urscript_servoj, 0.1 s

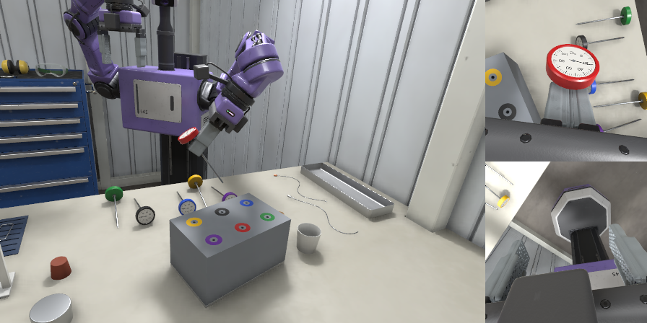R joints 145 -4 71 56 98 133 -170, 420 64 1178, 0 0 -100, 0 -100 0, 94. L joints 141 29 4 57 39 -95 122, 619 359 1038, 20 -54 -82, -93 -36 0, 3. Torso joints 627. Camera 1179 581 1258, -90 -20 -38, -24 97 7
servoj([2.5384, -0.0687, 1.2466, 0.9780, 1.7163, 2.3224, -2.9753]) # right
rq_move(0) # right
servoj([2.4681, 0.5089, 0.0728, 0.9877, 0.6767, -1.6627, 2.1252]) # left
rq_move(247) # left
set_torso([0.627])

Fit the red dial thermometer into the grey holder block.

servoj([2.5382, -0.0697, 1.2456, 0.9768, 1.7159, 2.3240, -2.9771]) # right
servoj([2.4304, 0.5886, 0.0682, 0.9143, 0.7372, -1.5316, 2.1539]) # left
rq_move(255) # left
